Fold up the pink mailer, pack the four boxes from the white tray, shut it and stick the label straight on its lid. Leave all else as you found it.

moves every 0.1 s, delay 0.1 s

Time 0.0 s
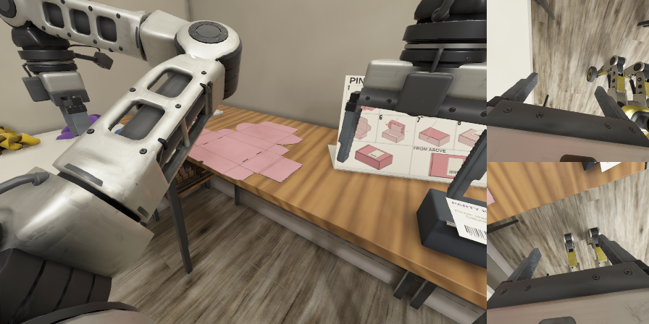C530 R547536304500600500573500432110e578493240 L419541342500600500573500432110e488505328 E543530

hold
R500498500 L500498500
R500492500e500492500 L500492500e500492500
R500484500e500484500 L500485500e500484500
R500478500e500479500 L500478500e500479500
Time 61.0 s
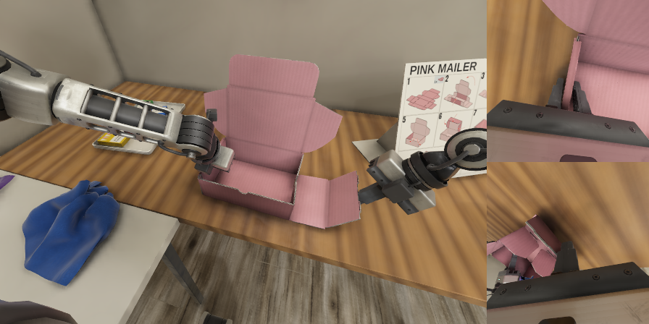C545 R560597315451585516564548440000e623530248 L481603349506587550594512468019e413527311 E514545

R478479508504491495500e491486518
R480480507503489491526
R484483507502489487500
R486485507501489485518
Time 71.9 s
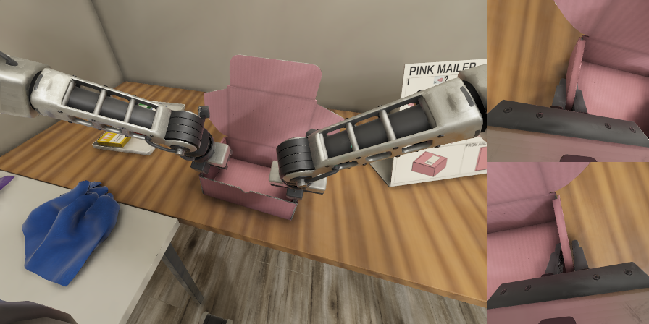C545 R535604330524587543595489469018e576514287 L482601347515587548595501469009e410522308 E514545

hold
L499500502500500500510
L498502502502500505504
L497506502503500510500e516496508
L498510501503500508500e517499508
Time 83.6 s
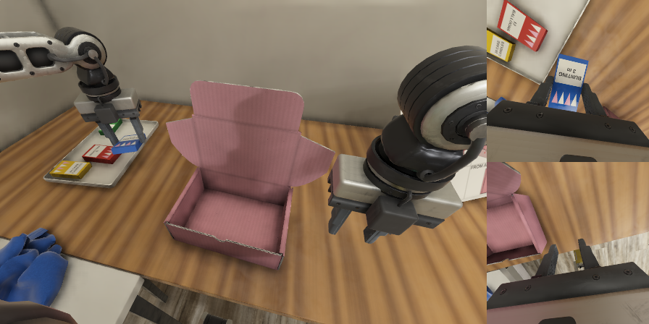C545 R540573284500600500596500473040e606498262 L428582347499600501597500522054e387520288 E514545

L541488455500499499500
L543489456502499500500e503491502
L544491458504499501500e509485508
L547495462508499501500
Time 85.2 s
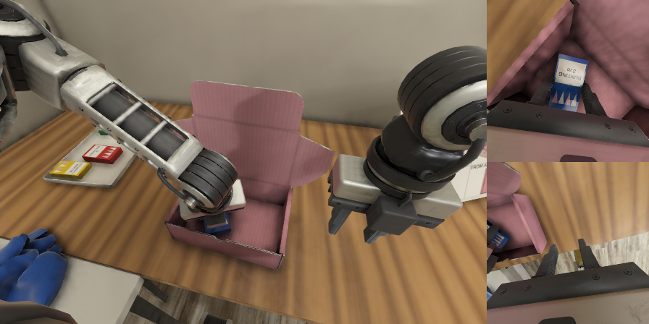C545 R540573284500600500596500473040e605498262 L483603310491594533597500525054e429518315 E514545

hold
hold
L500503499500500500511
hold
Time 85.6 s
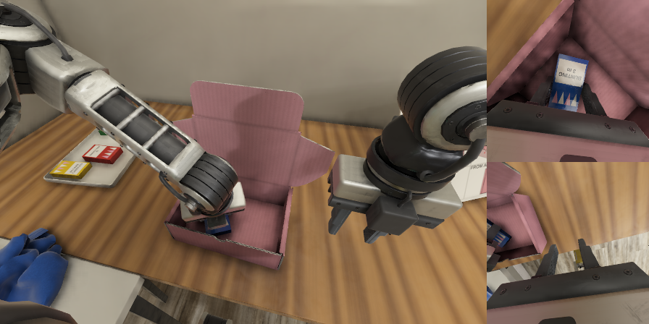C545 R540573284500600500596500473040e605498262 L483604310491594533597500525054e429518316 E514545

hold
L500499501
L500493501
L500481501
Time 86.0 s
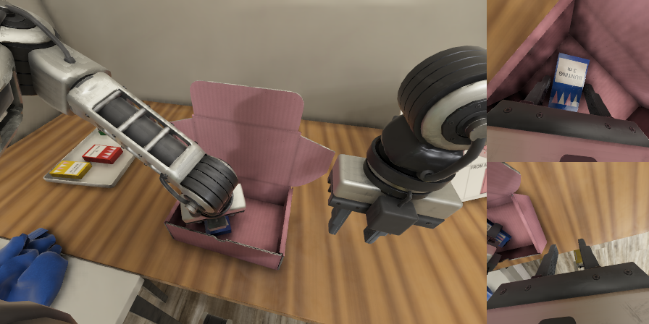C545 R540573284500600500596500473040e605498262 L483605310491594533597500525065e430519316 E514545

L499466500
L499452500499500499500
L491454501496497498509e472471482
L477468503492493497500e457486478
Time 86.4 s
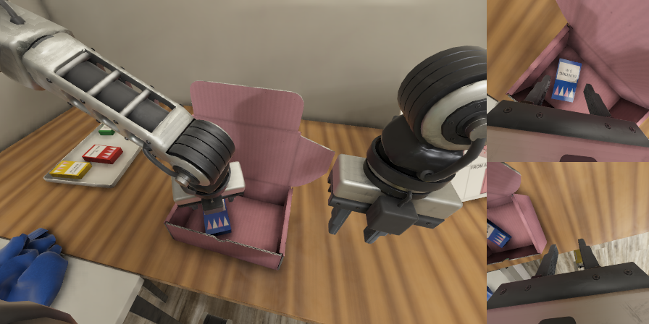C545 R540573284500600500596500473040e605498262 L483589310492594532597499526065e425511312 E514545

L463486506487488495500e443504472
L452500509484484494500
L446507512485482494500
L443509514488481494500
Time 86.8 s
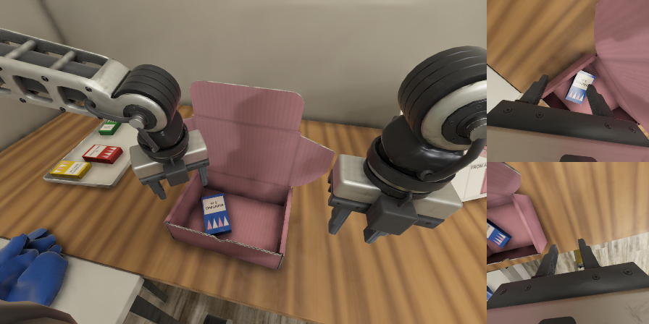C545 R540573284500600500596500473040e606498262 L466584313495599512590499544074e402510300 E514545

L443510516491481496503
L443510519495480498500
L445510523498480499500
L446510527499480500500
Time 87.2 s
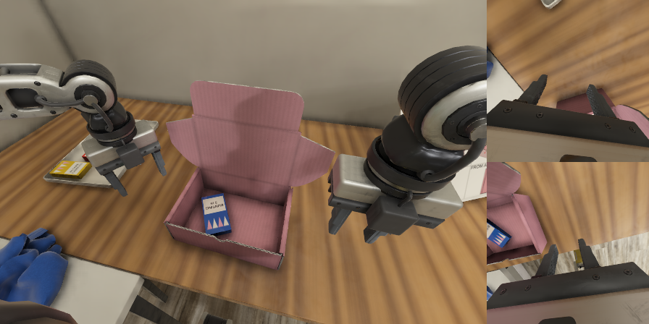C545 R540573284500600500596500473040e606498262 L442588321501600500573500568077e383522282 E514545

L448510532500480501500
L450509536501480502500
L453509540502481502500
L456509542502481502500
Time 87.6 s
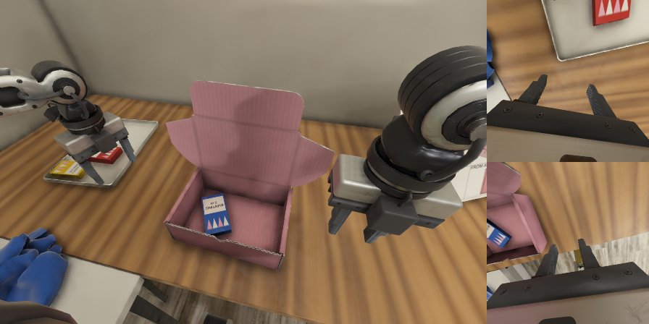C545 R540573284500600500596500473040e606498262 L419592334500600500550500586077e379527275 E514545

L459509544502481501500
L461509546501481500500
L466507542500483500500
L475505534500487500500
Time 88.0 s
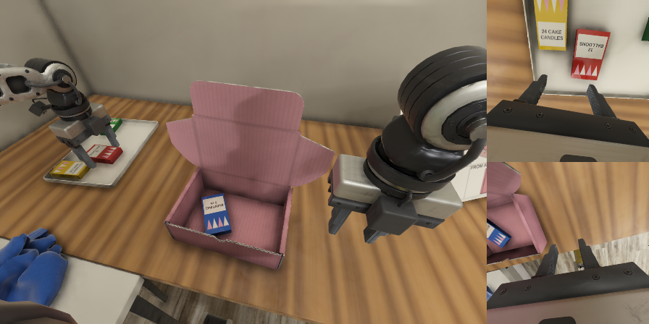C545 R540573284500600500596500473040e606498262 L403596350500600500527500596077e383526282 E514545

L486503522500492500500
L495501510
L500500503
hold
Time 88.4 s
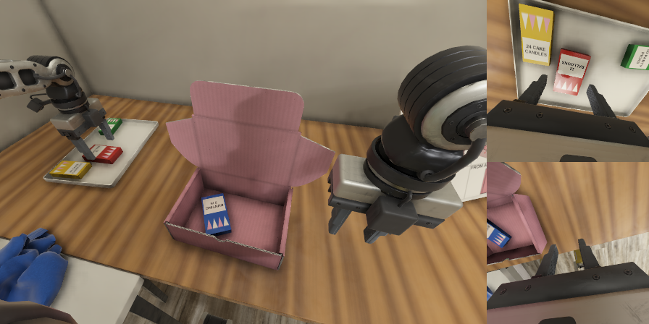C545 R540573284500600500596500473040e605498262 L395597360500600500514500599077e388526290 E514545

hold
L502507502500499500500e503499503
L504515504e506500506
L503518503
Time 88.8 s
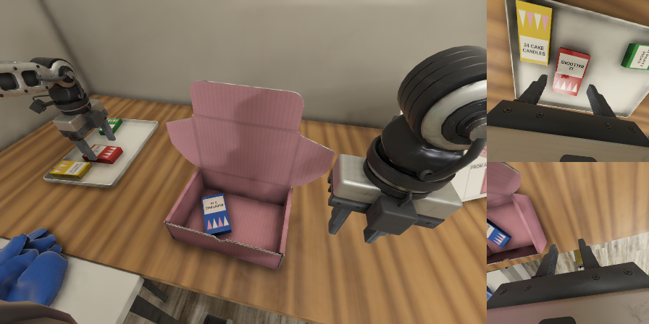C545 R540573284500600500596500473040e605498262 L396599360500600500514500599077e389526290 E514545

L501517501501500500475
L500510500
hold
hold
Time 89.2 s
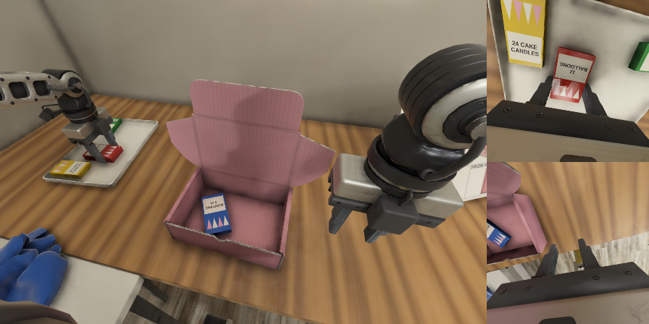C545 R540573284500600500596500473040e606498262 L397604361500600501514499599055e390527292 E514545

L500499500
L500493500500500500496
L501486499
L506479495500504500500
L514476488499509500500
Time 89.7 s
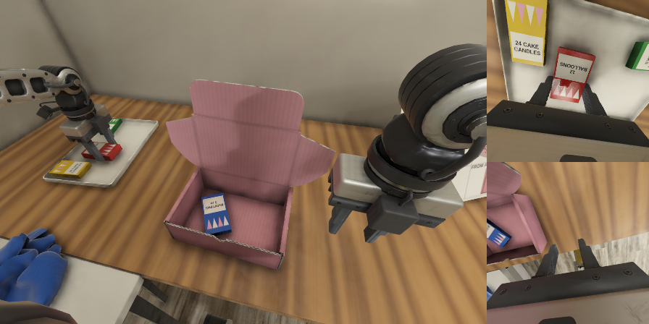C545 R540573284500600500596500473040e606498262 L397602361500600501514499599055e389526291 E514545

L526479477499515500500
L538484467500521500500
L544487462500525500500
L545488462500527500500
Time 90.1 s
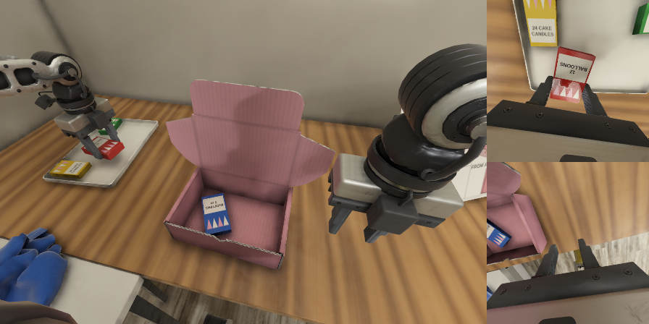C545 R540573284500600500596500473040e606498262 L408593352500600501534499594055e384524284 E514545

L545489461499527500500
L546489461499527500500e498497496
L546488461499526500500e501494501
L546489460499526500500e504492505
